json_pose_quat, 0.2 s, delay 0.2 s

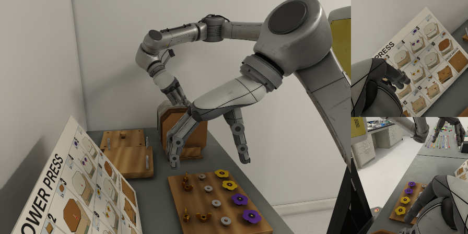R 523 -227 227, -57 -8 -82, -14 99 0, 3, tips 16 37 134, 17 64 135, 6 47 81, -11 44 71. L 519 218 257, 0 0 -100, -100 0 0, 104, tips 9 10 133, 25 -112 135, 6 -113 135, -11 -113 131. Base. Camera 599 571 454, -5 -94 -33, -100 5 2
{"right": {"position": [0.523, -0.227, 0.227], "rotation": [0.300, 0.066, -0.952, 0.022], "gripper": 0.003, "thumb": [0.016, 0.037, 0.134], "index": [0.017, 0.064, 0.135], "middle": [0.006, 0.047, 0.081], "ring": [-0.011, 0.044, 0.071]}, "left": {"position": [0.519, 0.218, 0.257], "rotation": [0.001, 0.707, -0.707, -0.001], "gripper": 0.104, "thumb": [0.009, 0.010, 0.133], "index": [0.025, -0.112, 0.135], "middle": [0.006, -0.113, 0.135], "ring": [-0.011, -0.113, 0.131]}, "base": [0.000, 0.000, 0.000]}

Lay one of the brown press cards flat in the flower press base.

{"right": {"position": [0.523, -0.229, 0.187], "rotation": [0.300, 0.069, -0.951, 0.022], "index": [0.017, 0.065, 0.135], "middle": [0.007, 0.047, 0.080]}}
